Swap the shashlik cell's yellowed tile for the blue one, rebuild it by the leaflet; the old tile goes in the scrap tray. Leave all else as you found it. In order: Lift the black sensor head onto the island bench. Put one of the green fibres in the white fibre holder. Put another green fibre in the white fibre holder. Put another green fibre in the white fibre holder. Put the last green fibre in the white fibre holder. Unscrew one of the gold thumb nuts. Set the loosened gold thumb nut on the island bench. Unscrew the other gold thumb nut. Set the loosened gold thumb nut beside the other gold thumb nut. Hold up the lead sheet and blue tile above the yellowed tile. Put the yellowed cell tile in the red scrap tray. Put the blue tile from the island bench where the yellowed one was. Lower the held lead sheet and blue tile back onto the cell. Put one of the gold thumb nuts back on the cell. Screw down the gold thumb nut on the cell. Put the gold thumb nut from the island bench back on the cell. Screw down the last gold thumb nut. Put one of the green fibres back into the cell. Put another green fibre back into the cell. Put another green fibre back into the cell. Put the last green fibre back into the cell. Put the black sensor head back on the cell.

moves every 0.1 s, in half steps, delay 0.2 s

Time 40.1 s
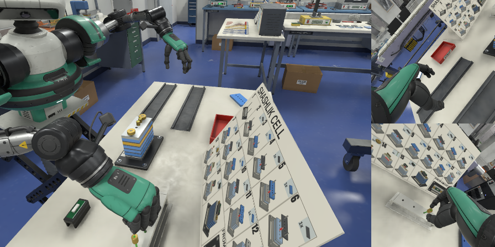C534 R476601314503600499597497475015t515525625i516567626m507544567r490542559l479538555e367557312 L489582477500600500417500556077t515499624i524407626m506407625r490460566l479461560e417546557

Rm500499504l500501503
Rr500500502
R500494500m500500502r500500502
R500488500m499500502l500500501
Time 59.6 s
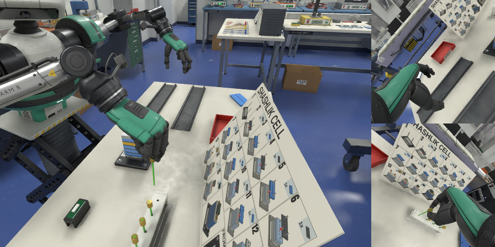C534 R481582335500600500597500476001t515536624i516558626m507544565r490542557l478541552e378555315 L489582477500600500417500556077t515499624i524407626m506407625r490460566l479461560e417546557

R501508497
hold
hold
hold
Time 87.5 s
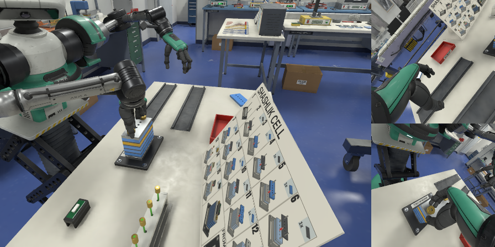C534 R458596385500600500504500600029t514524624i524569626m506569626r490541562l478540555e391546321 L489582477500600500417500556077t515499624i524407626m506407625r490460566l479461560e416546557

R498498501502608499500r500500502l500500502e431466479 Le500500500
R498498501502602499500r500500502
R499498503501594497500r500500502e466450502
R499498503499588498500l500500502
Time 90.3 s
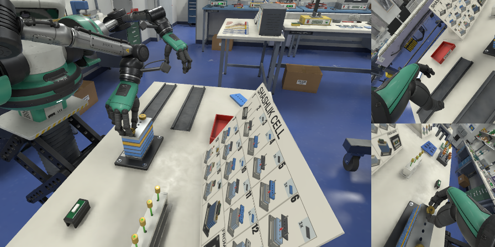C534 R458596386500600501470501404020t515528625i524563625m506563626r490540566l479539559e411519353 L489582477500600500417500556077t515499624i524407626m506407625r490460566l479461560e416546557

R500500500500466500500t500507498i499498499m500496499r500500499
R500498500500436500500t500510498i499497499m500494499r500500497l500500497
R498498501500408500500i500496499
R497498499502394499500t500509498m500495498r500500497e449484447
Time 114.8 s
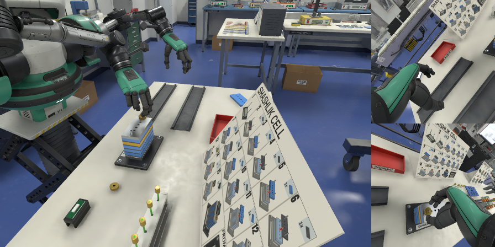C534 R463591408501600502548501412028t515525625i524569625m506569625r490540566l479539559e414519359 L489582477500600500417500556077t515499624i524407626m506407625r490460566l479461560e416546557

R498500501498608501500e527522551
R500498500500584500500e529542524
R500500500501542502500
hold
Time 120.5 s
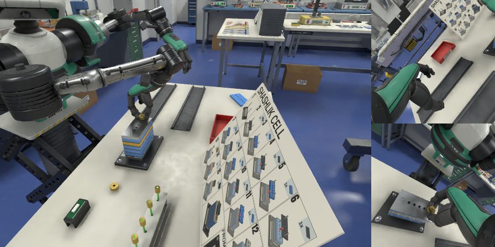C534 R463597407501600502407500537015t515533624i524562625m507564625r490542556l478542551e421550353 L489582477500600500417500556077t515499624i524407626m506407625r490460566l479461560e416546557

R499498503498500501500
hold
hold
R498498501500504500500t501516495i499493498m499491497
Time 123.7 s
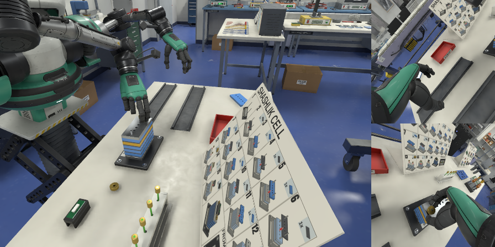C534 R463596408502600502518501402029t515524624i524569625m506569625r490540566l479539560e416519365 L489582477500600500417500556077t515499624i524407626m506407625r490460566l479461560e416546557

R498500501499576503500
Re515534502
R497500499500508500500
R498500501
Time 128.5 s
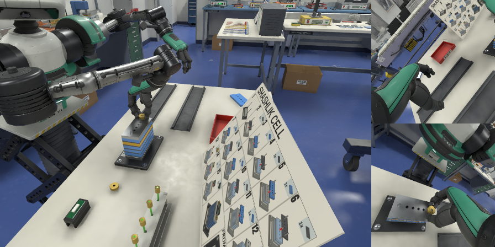C534 R463596407501600500421500561020t515529625i524564625m507565626r490543556l478542551e418550347 L489582477500600500417500556077t515499624i524407626m506407625r490460566l479461560e416546557

R498498497500608500500t500495500i500505500m500504500r500499502l500499501e434490419
R496498498502612499500t500496500r500496503l501498505
R497498499502612499500i500502500r500499505l500499504e426472433
R498500501502610499500r500499503l501498504
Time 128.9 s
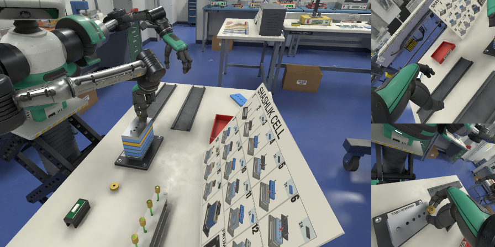C534 R463596407501600499480501598029t515525625i524569625m506569626r490542557l478540552e406548332 L489582477500600500417500556077t515499624i524407626m506407625r490460566l479461560e416545557

R498498501502604499500r500501505l500499504e443440469
R497498502503596498500r500499505l501499504e452424487
R498498501502588499500l500501503
R498498501502582499500r500500502l500500502
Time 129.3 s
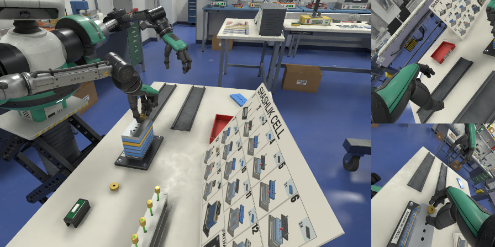C534 R463596407500600500552500586030t515524625i524569625m506569626r490541563l479539558e395536325 L489582477500600500417500556077t515499624i524407626m506407625r490460566l479461560e416546557

R499498503499580498500r500500501l500500501
R498500504499584498500r500500501e513474520
R499500503500592500500
R501500502500598500500
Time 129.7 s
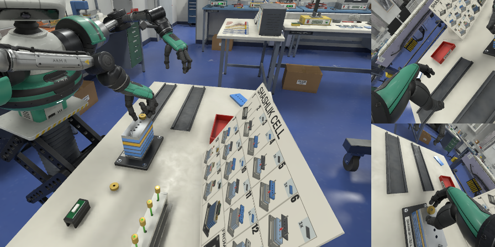C534 R463596408500600500590500543030t515524625i524569625m506569626r490540566l478539560e393525329 L489582477500600500417500556077t515499624i524407626m506407625r490460566l479461560e416546557

R502500503497606499500
R500500504497610499500e566472584
R499500503497612499500
R501498502498612501500e560488594
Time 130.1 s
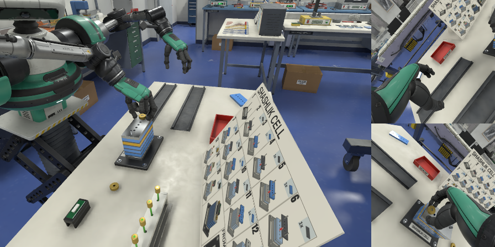C534 R463596408500600502596500471030t515524625i524569625m506569626r490540566l478539560e403521341 L489582477500600500417500556077t515499624i524407626m506407625r490460566l479461560e416546557

R500500500498612501500
R500498500498612501500e545500588
R498500501498612501500e538506580
R498500501499614503500
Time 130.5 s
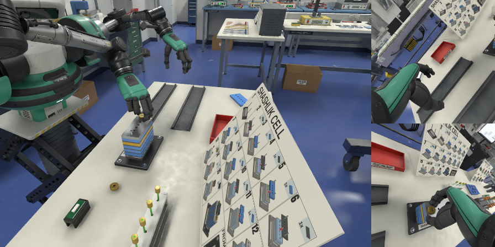C534 R463596408501600502546501411030t515524625i524569625m506569626r490540566l478539560e414520358 L489582477500600500417500556077t515499624i524407626m506407625r490460566l479461560e416546557

R499500503499612503500e536546544
R499500503499592503500e530556519
R500500500499548503500
R499500498
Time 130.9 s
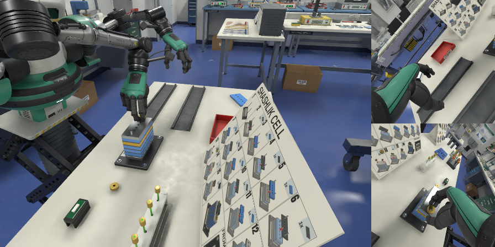C534 R463596409501600501472501404030t515524625i524569625m506569626r490540566l478539560e421527368 L489582477500600500417500556077t515499624i524407626m506407625r490460566l479461560e416546557

R497500499500502500500
hold
hold
R499500498500498500500t500506499i500496500m500494499
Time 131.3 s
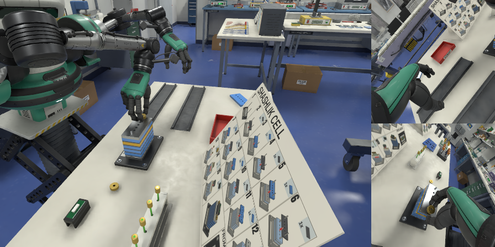C534 R463596408500600501465501406030t515524625i524569625m506569626r490540566l478539560e422529368 L489582477500600500417500556077t515499624i524407626m506407625r490460566l479461560e416545557

R500498496500496500500
R500498496500494500500t500506500i500495500m500494500
R499498498500494500500i500495500m500495500
R500500500500494500500t500498500i500495500m500495500e498492504
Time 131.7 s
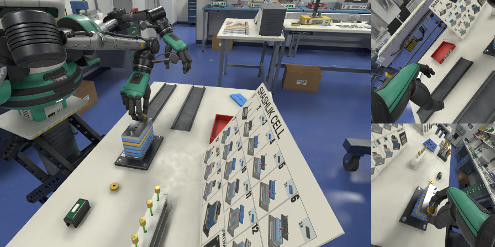C534 R463596408500600501468501405021t515529624i524565625m506564625r490540566l478539560e421529368 L489582477500600500417500556077t515499624i524407626m506407625r490460566l479461560e416545557

R500500500500492500500i500497500m500500499e496490500
R500500500500482500500t501506499i499499500m500498499e491480501
R501498502500466500500t501511498i499497499m500496498r500500497l501501498e483462503
R498500501500436500500t501512497i499496498m500494498e475454494
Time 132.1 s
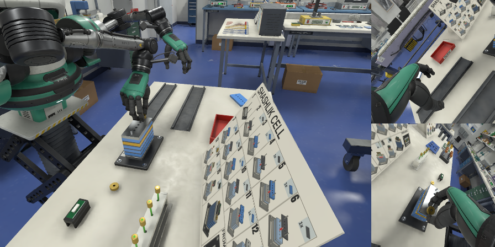C534 R463596408500600501478501402019t515529624i524563626m507562625r490540566l478539560e420526368 L489582477500600500417500556077t515499624i524407626m506407625r490460566l479461560e416546557

R500500500500408500500t500508498m500495498r500500497l501500497
R499500498500394500500i499495498r500500497l500500497
R499498498500392500500t500508498r500500497
R500498500500390500500t500510497i499494498m499494498r500500497l500500498
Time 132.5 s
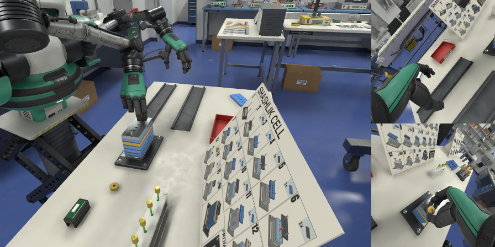C534 R463596408500600501533501406017t515530624i524563625m507562625r490540562l479539556e415519362 L489582477500600500417500556077t515499624i524407626m506407625r490460566l479461560e416546557

R500498500500390500500t500511497r500500497l501501498
R497498499500390500500l501501498e444508410
R497500499500392500500r500501497l500501498
R499500498500392500500l500500498e439526416
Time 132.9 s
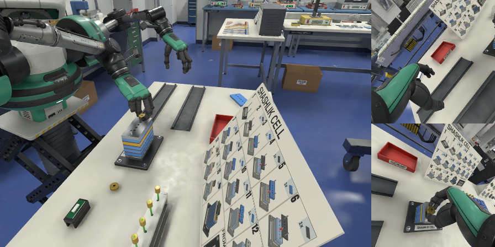C534 R463596408500600500590500457017t516530624i524563625m506561625r490540559l479540554e405519345 L489582477500600500417500556077t515499624i524407626m506407625r490460566l479461560e416546557

R499500498503392501500
R499500498503400501500t499510498i499494499r499501499l500501499
R499500498503410501500e469532461
R499500498501416502500
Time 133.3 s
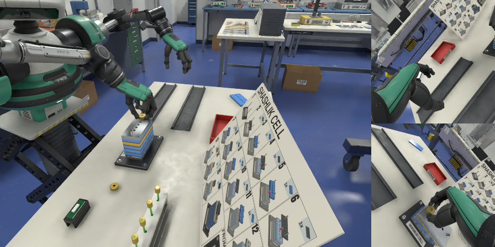C534 R463596407501600500595500531016t516531624i524563625m506561625r490541557l479541552e394526330 L489582477500600500417500556077t515499624i524407626m506407625r490460566l479461560e416546557

R499500498501418502500t498510497r500502499e500556477
R499500498503418501500
R501500497503414501500
R501500497501406502500
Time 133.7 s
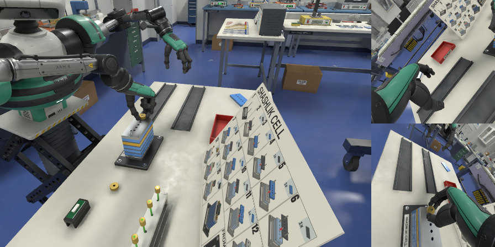C534 R463596407501600500561499579016t515531624i524563626m506562625r490543556l478542551e393536325 L489582477500600500417500556077t515499624i524407626m506407625r490460566l479461560e416546557

R502500499499398503500
R502500499501394502500e566540546
R500500500501390502500
R500500500499388503500
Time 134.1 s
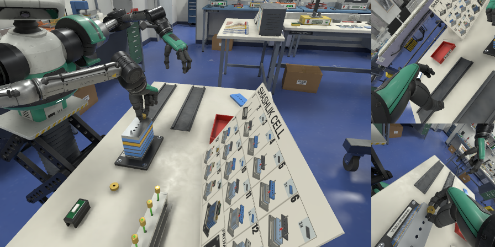C534 R463596407501600500495500600016t515531624i524564626m506562625r490543556l478542551e403547329 L489582477500600500417500556077t515499624i524407626m506407625r490460566l479461560e416546557

R500500500499388503500e570510584
R500500500498390501500
R500498500498414501500
R500500500498454501500
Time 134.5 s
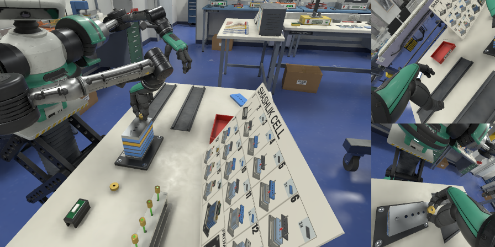C534 R463596407501600502426500567016t515531624i524563626m506562625r490543556l478542551e417550345 L489582477500600500417500556077t515499624i524407626m506407625r490460566l479461560e416546557

hold
Rt498506498i500496498m501495498
hold
R500500500498502501500t499503499i500498499m500497499
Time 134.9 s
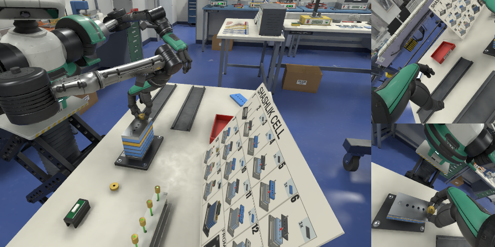C534 R463596407501600502414500551017t514531624i524563625m506562625r490543556l478542551e419551350 L489582477500600500417500556077t515499624i524407626m506407625r490460566l479461560e416546557

R500498500498506501500t501501500i499500501m499500500
R500498500500514500500t501500500i499501501m499501500e494490490
R500500500500522500500t501499500i499502500m500502500
R499500498500544500500t500498500i500502500m500502500
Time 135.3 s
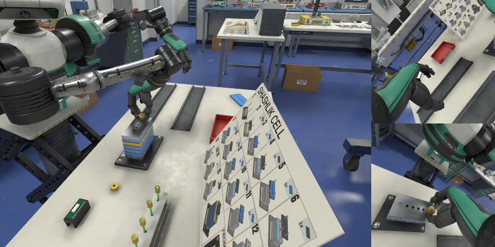C534 R463596407500600501417500556019t514529624i524564626m506563626r490543556l478542551e419550349 L489582477500600500417500556077t515499624i524407626m506407625r490460566l479461560e416546557

R499500498500578500500t500497500i500503500m500503500
R498498497500602500500t501495500i500504500m500505500r500498504l500499502e443494422
R498498497500610500500t501497500r500499504l501497503
R497498499502612499500r500498507l501498505e428476429
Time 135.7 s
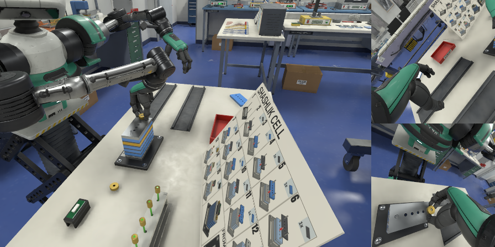C534 R463596407500600500452500588026t514526624i523567626m506567626r490543556l478541552e412550338 L489582477500600500417500556077t515499624i524407626m506407625r490460566l479461560e416546557

R498498501502612499500l500499503
R498498501502608499500r500500503l500500502e436454457
R497498502501598497500r500500502l500500502e448432476
R497498502501592497500r500500502
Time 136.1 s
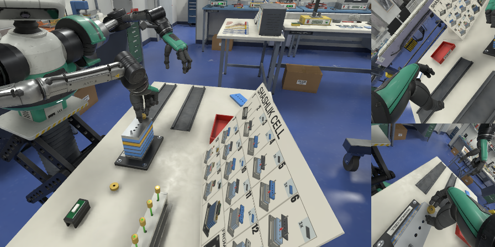C534 R463596407500600500528500596030t515524624i523569626m506569626r490541563l478539556e398543326 L489582477500600500417500556077t515499624i524407626m506407625r490460566l479461560e416546557

R498498501501586497500e473422510
R499498503502582499500r500500502l500500502
R498498504502580499500e502456522
R498500504500586500500e521486522
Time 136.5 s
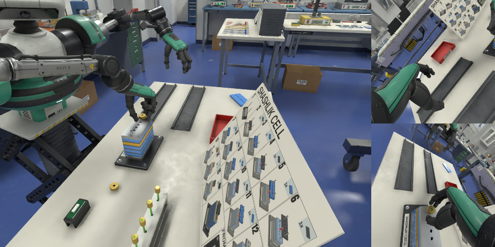C534 R463596407500600500579499561030t515524624i523569626m506569626r490541565l478539558e392528327 L489582477500600500417500556077t515499624i524407626m506407625r490460566l479461560e416546557

R499500503499594498500
R502500503499604498500r500499500l501500500
R502498503499610498500e562468577
R501498502498612501500
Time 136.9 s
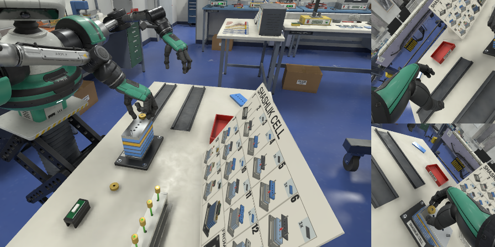C534 R463596408500600501600500500030t515524624i523569626m506569626r490541566l478539560e398524334 L489582477500600500417500556077t515499624i524407626m506407625r490460566l479461560e416546557

R501498502498612501500e562480593
R499500503498612501500
R498500501498612501500e551500591
R498500501499612503500e543506586
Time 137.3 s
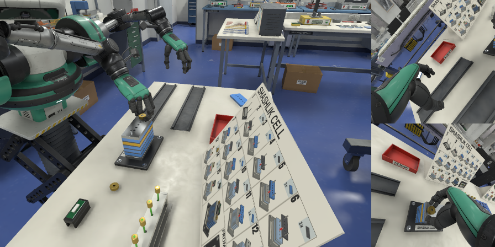C534 R463596408501600502570501428030t515524624i523569626m506569626r490540566l479539559e411520352 L489582477500600500417500556077t515499624i524407626m506407625r490460566l479461560e416546557

R500500500499612503500
R499500503499612503500
R499500503499606503500e537558534
R498500501499570503500
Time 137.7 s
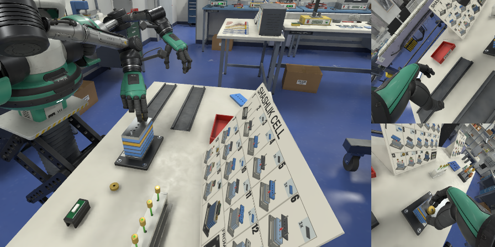C534 R463596408501600502497502400030t515524624i523569626m506569626r490540566l479539559e419523366 L489582477500600500417500556077t515499624i524407626m506407625r490460566l479461560e416546557

R499500498499530503500
hold
hold
R497500499500496500500t500502500i500497500m501497500
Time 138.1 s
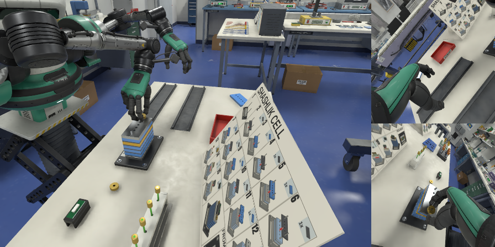C534 R463596408500600501465501406030t515524624i523569626m506569626r490540566l479539559e422529368 L489582477500600500417500556077t515499624i524407626m506407625r490460566l479461560e416546557

R501500497t500505500i500494500m501494500
R501500497500496500500
R499500498500494500500t500504500i500494500m500494500
R499500498500492500500t500504500m500499499e494488499
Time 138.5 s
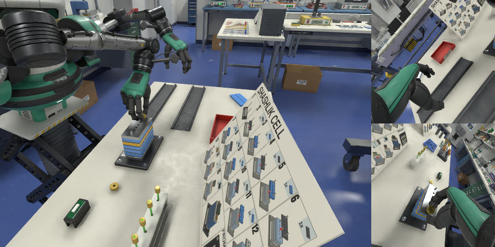C534 R463596408500600501467501406021t515528624i523565626m507565626r490540566l479539559e422529368 L489582477500600500417500556077t515499624i524407626m506407625r490460566l479461560e416546557

R500498500500492500500t500500499i500498499m500498499
R501498502500482500500t500505499i500497499m500497499r500500499e491480501
R500500500500466500500t501509497i499496498m499494498r500500497l500500498e485466502
R500498500500436500500t501509498i499495499e474452492
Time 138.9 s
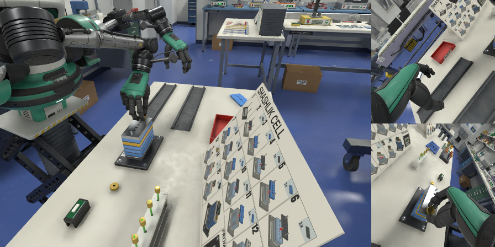C534 R463596408500600501475501403019t515529624i524563626m507564626r490540566l479539559e421526368 L489582477500600500417500556077t515499624i524407626m506407625r490460566l479461560e416546557

R497498499500410500500t500510498i499495499m500494498r500500497l501500497
R497498499500394500500r500500497
R499498498500390500500t499511497i499494498m500494498r500500497l501501498
R499500498502390499500r500500497l500500498
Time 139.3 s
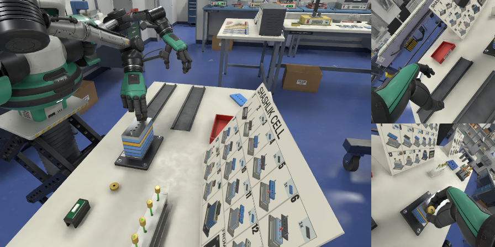C534 R463596408500600501533501405017t516530624i524562626m506563625r490540562l479539556e415519362 L489582477500600500417500556077t515499624i524407626m506407625r490460566l479461560e416546557

R499500498502390499500r500500497l500500498
R497498499500390500500e444510410
R497500499500392500500r500501498l500501498
R499500498500392500500e439532413
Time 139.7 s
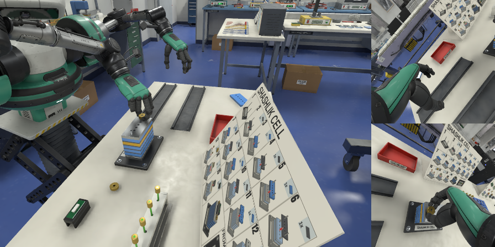C534 R463596408500600500590500457017t516530624i523562625m506562625r490540559l479539554e405519345 L489582477500600500417500556077t515499624i524407626m506407625r490460566l479461560e416546557

R498500497503392501500e441538423
R498500497503400501500t498510497r499501498l500501498
R499500498503410501500
R499500498503416501500
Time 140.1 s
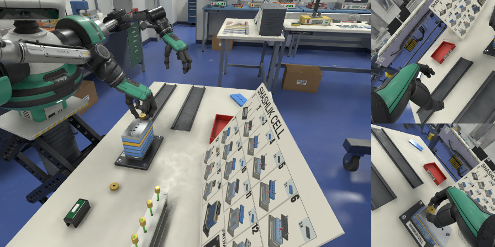C534 R463596407500600500595500531017t516531624i523563625m506563626r490541557l479541552e395526330 L489582477500600500417500556077t515499624i524407626m506407625r490460566l479461560e416546557

R501500497503418501500t498509497r500502499
R501500497503418501500
R501500497501414502500
R501500497501406502500
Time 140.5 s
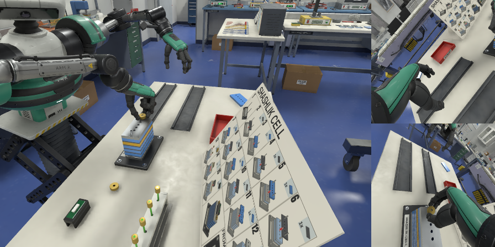C534 R463596407501600500561499579017t515531624i523562625m506563626r490542556l478541551e393536325 L489582477500600500417500556077t515499624i524407626m506407625r490460566l479461560e416546557

R501500497501398502500
R501500497502394503500e561544542
R502500499500390504500
R502498499499390503500e573518573
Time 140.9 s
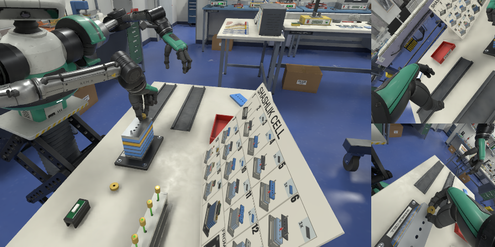C534 R463596407502600500495500600017t515531624i523562625m506563626r490543556l478541551e403547329 L489582477500600500417500556077t515499624i524407626m506407625r490460566l479461560e416546557

R502498499499390503500
R502500499499390503500e563502588
R500498500499412503500
R500498500499454503500
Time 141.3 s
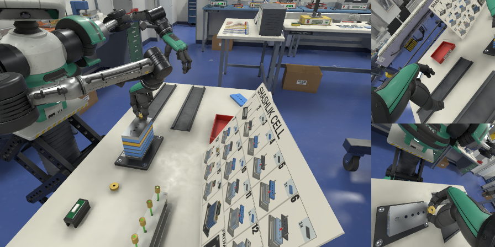C534 R463596407501600501426500567017t515531624i523562625m506563626r490543556l478541551e417550345 L489582477500600500417500556077t515499624i524407626m506407625r490460566l479461560e416546557

hold
hold
hold
R500498500498504501500t499505499i500497499m500497499
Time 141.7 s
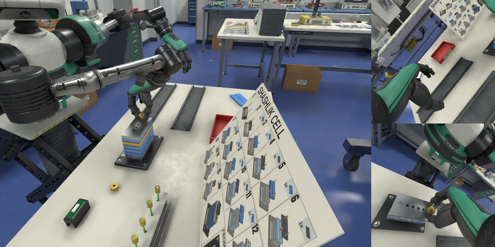C534 R463596407500600501414500550017t515530624i523562625m506563626r490543556l478541551e420550350 L489582477500600500417500556077t515499624i524407626m506407625r490460566l479461560e416546557

R500498500500510500500t501500500i500501500m500499500
R500498500500518500500t500499500m500501500
R500500500500530500500t500498500i500502500m500502500
R501500497500562500500t500498500i500502500m500502500e471498452
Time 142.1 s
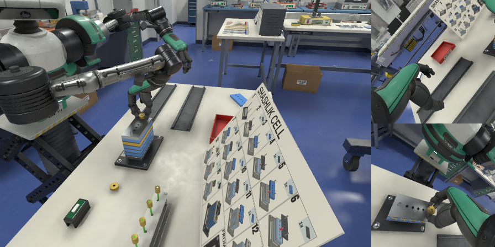C534 R463596407500600501417500556019t515529624i524563625m506564626r490543556l478541551e419550349 L489582477500600500417500556077t515499624i524407626m506407625r490460566l479461560e416546557

R499500498500592500500t500497500i500503500m500503500
R499498498500608500500i499503500m500503500e434488419
R497498499502612499500i499503500m500503500
R497498499502612499500i500502500r500499502l501498502e426470433
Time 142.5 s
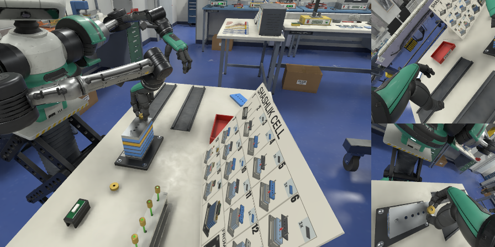C534 R463596407500600500461500592025t515526624i523566625m506567626r490543556l478541551e410549336 L489582477500600500417500556077t515499624i524407626m506407625r490460566l479461560e416546557

R497500499502610499500t500499500m500501499r500498506l500498505
R498498501502602499500r500499505l500499504
R499498503502594499500r500499503l500500503e454428486 Le500500500
R498498504501588497500r500498503l500501503
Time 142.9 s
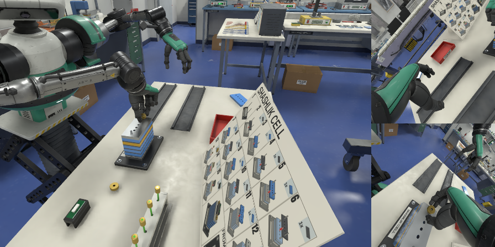C534 R463596407500600500537500593028t515525624i523568625m506569625r490541560l478539555e397542325 L489582477500600500417500556077t515499624i524407626m506407625r490460566l479461560e416546557

R498498501499584498500r500498503
R497500502500580500500r500499503l500500502
R499500503500584500500l500500501e513480518
R499500503500592500500r500501501
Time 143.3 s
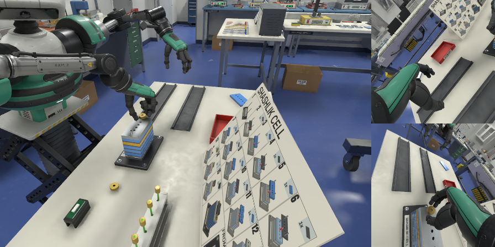C534 R463595407500600501583499556028t515525624i523568625m506569625r490539564l478540558e392527328 L489582477500600500417500556077t515499624i524407626m506407625r490460566l479461560e416546557

R501500502499600498500r500501501l501500501
R501498502499606498500r500501501
R500498504497610499500e562466582
R500500504498612501500r500500501l500499501
